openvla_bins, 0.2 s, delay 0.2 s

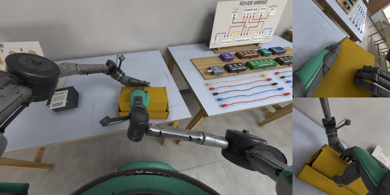R -45 23 516, -1 21 98, -4 -98 21, 63, tips 15 8 124, 21 86 125, 4 86 125, -12 86 121, -27 88 109. L -32 -12 585, 43 86 -27, -70 13 -70, 30, tips 56 -104 74, 27 -144 96, 5 -153 102, -18 -146 97, -40 -123 85. Base. Head 1 48. Camera 1327, 0 -60 -80

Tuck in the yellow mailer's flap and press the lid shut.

129 139 131 101 129 127 163 129 127 128 128 128 128 128 128 128 128 128 128 128 128 128 128 128 128 128 128 128 76 128 128 128 128 128 128 128 128 128 128 128 128 128 126 126 128 128 128 128 128
